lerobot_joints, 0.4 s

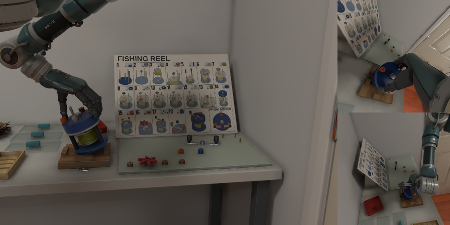R joints 104 28 -128 103 -101 102 -8, 503 -204 131, 12 -18 -98, -11 -98 17, 76, tips 15 3 127, 21 95 127, 5 94 126, -12 93 122, -28 97 106. Torso joints 773. Base. Camera -369 -320 361, 96 -14 -26, -14 -99 1
{"j1.pos": 103.6, "j2.pos": 27.8, "j3.pos": -127.6, "j4.pos": 103.5, "j5.pos": -101.0, "j6.pos": 102.0, "j7.pos": -8.1, "grip.pos": 79, "thumb_x.pos": 15.2, "thumb_y.pos": 3.1, "thumb_z.pos": 126.7, "index_x.pos": 20.6, "index_y.pos": 94.6, "index_z.pos": 127.4, "middle_x.pos": 4.9, "middle_y.pos": 93.8, "middle_z.pos": 125.6, "ring_x.pos": -11.7, "ring_y.pos": 92.7, "ring_z.pos": 122.1, "little_x.pos": -28.2, "little_y.pos": 96.6, "little_z.pos": 106.2, "t1.pos": 772.6, "forward.pos": 0.0, "left.pos": 0.0, "turn_left.pos": 0.0}

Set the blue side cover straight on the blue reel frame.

{"j1.pos": 102.9, "j2.pos": 27.7, "j3.pos": -128.2, "j4.pos": 102.8, "j5.pos": -101.4, "j6.pos": 101.5, "j7.pos": -8.9, "grip.pos": 53, "thumb_x.pos": 17.3, "thumb_y.pos": 42.5, "thumb_z.pos": 122.3, "index_x.pos": 20.3, "index_y.pos": 75.4, "index_z.pos": 127.8, "middle_x.pos": 4.0, "middle_y.pos": 82.5, "middle_z.pos": 124.4, "ring_x.pos": -12.6, "ring_y.pos": 88.3, "ring_z.pos": 122.1, "little_x.pos": -27.4, "little_y.pos": 94.2, "little_z.pos": 107.3, "t1.pos": 771.7, "forward.pos": -0.1, "left.pos": 0.1, "turn_left.pos": 0.0}
